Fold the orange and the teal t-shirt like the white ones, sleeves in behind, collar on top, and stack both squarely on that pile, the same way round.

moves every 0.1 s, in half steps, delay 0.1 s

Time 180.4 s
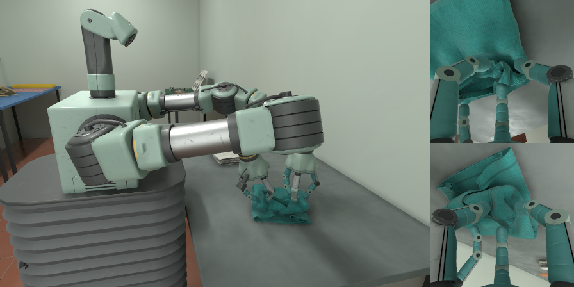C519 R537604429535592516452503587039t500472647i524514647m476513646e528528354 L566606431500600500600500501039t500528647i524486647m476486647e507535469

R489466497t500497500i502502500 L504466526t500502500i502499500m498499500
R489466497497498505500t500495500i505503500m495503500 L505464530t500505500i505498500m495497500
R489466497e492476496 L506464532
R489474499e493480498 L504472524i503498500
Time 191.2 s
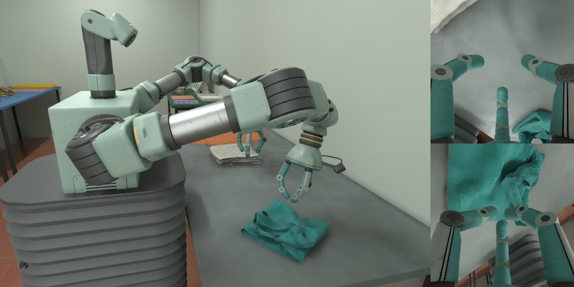C519 R553594407474594479422466447011t500484644i510506644m489506644e527519365 L536594500500600500597500523058t500537647i531482647m468482647e477515534

R502506508498472507500t500504499i496498498m505497498 L489504552500502500500i501500500
R499516503499484504500t500498502i505503503m496503503
R497530499i505503502
R499544496m495503502
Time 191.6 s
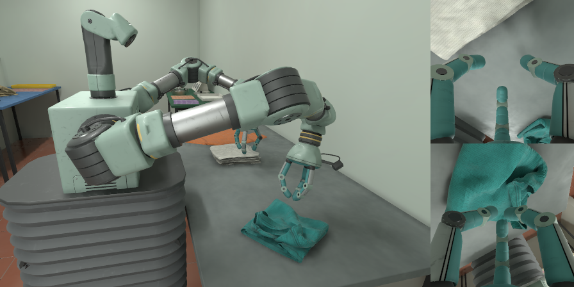C519 R555594409474593473435462434010t500485645i510506644m489506644e527520371 L534595510500600500598500521055t500536647i531483647m470482647e472516539

R499552496
R497556499
R497554499
R497548499
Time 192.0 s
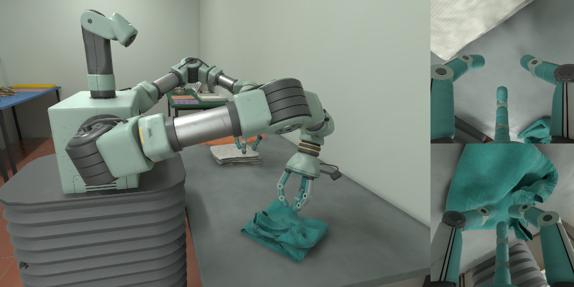C519 R555603408474593473436462433019t500482647i516509647m485509646e529525371 L534595510500600500598500521056t500536647i531483647m469482647e472516539

R497540499
R497532499
R497524499
R497518499
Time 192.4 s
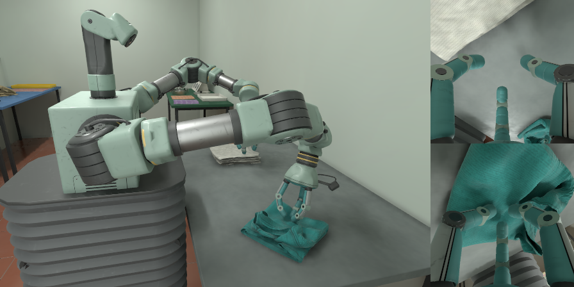C519 R555610409474593473436462433020t500482647i516509647m485509646e530530372 L534595510500600500598500521056t500536647i531483647m469482647e472516539

R497512499
hold
hold
hold
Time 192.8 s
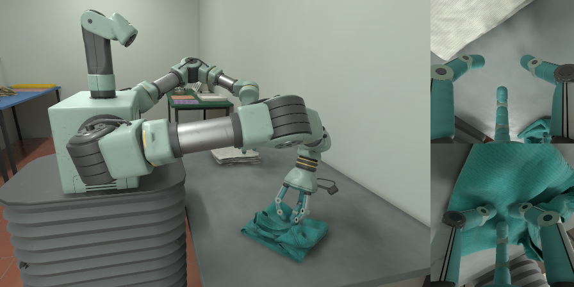C519 R555613409474593473436463433020t500482647i516509647m485509646e530532372 L534595510500600500598500521056t500536647i531483647m469482647e472516539

hold
hold
R499498496 L499498498
R498498494 L501496496
hold
L499496496
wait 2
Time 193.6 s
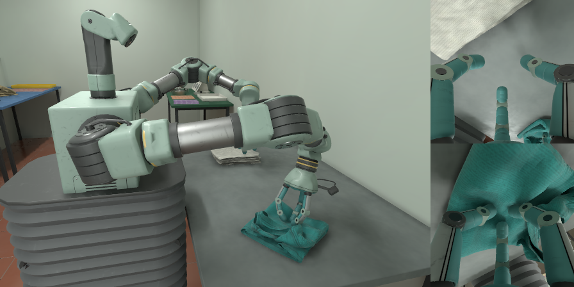C519 R555613408474593473436463433020t500482647i516509647m485509646e530532372 L534595509500600500598500521056t500536647i531483647m469482647e473516539

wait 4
R497500497t500499499
R497502497
hold
R497502499t500497500i502501500m498501500
R497500497t500496501
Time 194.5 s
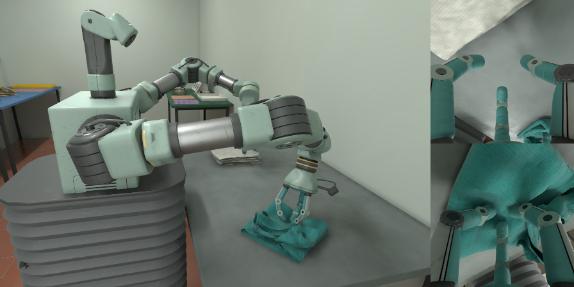C519 R555614408474593473436463433020t500482646i516509647m485509646e530532371 L534595509500600500598500521056t500536647i531483647m469482647e472516539

R494498496t500493501i504502500m495503500
R494496494t500493501
R493496492t500491501i505503500m495503500
R493496492t500492501
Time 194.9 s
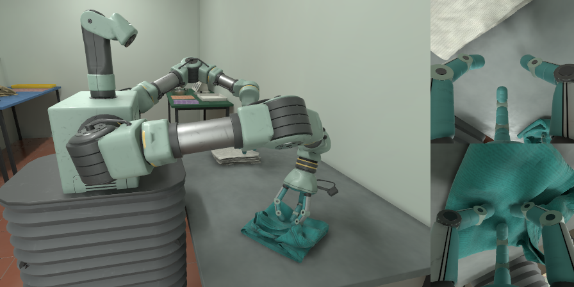C519 R554614408474593473436463433027t500478646i519511646m481511646e530532371 L534595509500600500598500521056t500536647i531483647m469482647e472516539

R491496492t500490501i505503500m496502500
R491496492t500491501m496502500
Rt500489501i505503500m495503500
R493498492503500497500t500490501
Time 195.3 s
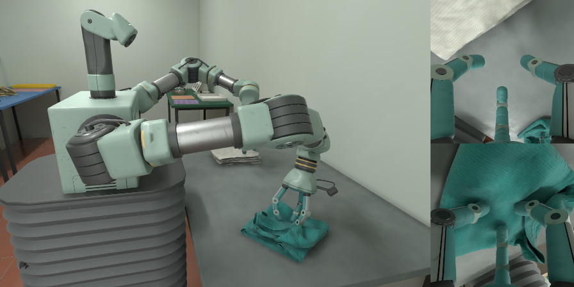C519 R553613407474593473436463433039t500471646i523514646m477513646e530531369 L534595509500600500598500521056t500536647i531483647m469482647e472516539

R491498492504500494500t500489501i505503500m495503500
R491498490506500494500
R491500490508500493500t500489501i505503500m495503500
R491500490506500494500
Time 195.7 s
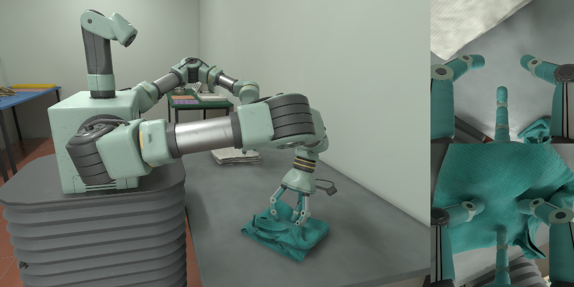C519 R553613406477594475435466432052t500464646i528516646m472516646e530530366 L534595509500600500598500521056t500536647i531483647m469482647e472516539

R491500490506500494500t500490501i505503500m495503500
R491500492504500494500
R491500492505500496500t500490501i505503500m495503500
R491500492505500496500t500492501i503502500
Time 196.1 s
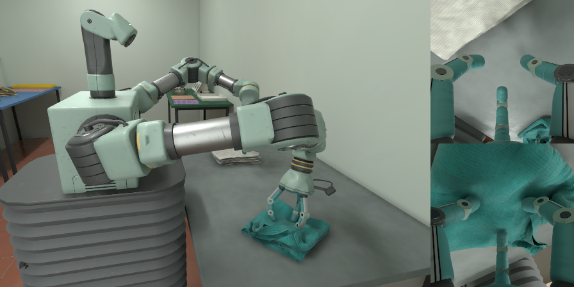C519 R551613405480596479434471431063t500457646i533519647m467519646e529529361 L534595509500600500598500521056t500536647i531483647m469482647e472516539

R491500492505500496500t500491500i504503500m496503500
R491502490505500496500t500493500i503502500
R491502492503500497500t500492500i505503500m495503500
R493502492503500497500
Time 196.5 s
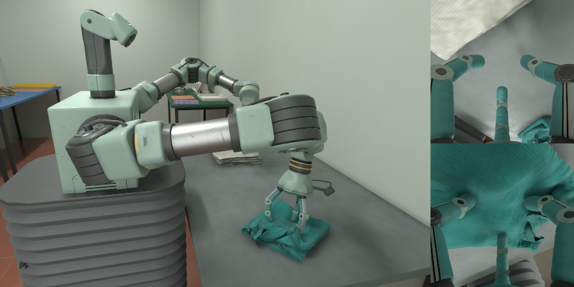C519 R550613404482597482433475430074t500451646i537522647m463522646e529529357 L534595509500600500598500521056t500536647i531483647m469482647e473516539

R493500492503500497500t500492500i505503500m495502500
R491500492503500497500
R491500492t500492500i505503500m495502500
R491500490501500497500i504502500
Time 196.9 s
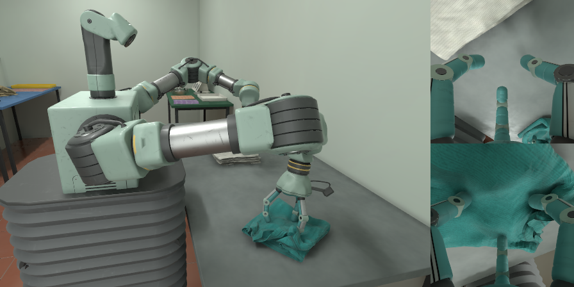C519 R550613403485598484432478430085t500445646i542524646m458524646e528529354 L534595509500600500598500521056t500536647i531483647m469482647e473516539

R491500492501500497500t500494500i505503500m495503500
R491500492
R491500492501500497500t500494500i505503500m495503500
R493500492502500499500t500496500
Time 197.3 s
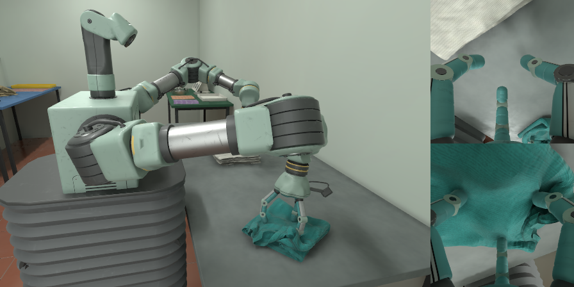C519 R548613402486598485432480429095t500440646i546527647m453527646e528529351 L534595509500600500598500521056t500536647i531483647m469482647e473516539

R493500492504500499500t500496500i504502500m496503500
R493500492t500496500i504502500m497502500
R491500492501500497500m497502500
R491498492501500497500t500496500i504502500m496502500
